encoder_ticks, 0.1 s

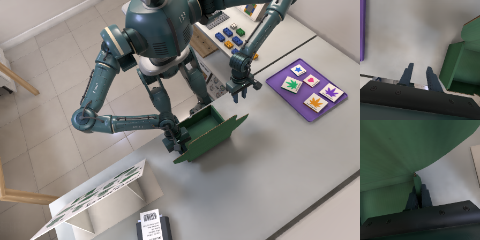R joints 78 52 -98 115 51 -69 72, 484 -205 853, 43 0 -91, 0 -100 0, 9. L joints 110 38 -118 117 87 -67 78, 427 138 922, 17 0 -99, 0 -100 0, 34. Torso joints 380. Base. Camera 780 -253 1765, -44 12 -89, 51 85 -14
2938,2639,938,3354,2634,1268,2870,9,3297,2476,703,3380,3039,1290,2935,34,380,0,0,2048

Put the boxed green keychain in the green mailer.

2937,2640,938,3356,2632,1267,2872,7,3298,2477,702,3383,3037,1291,2938,34,380,5,0,2048
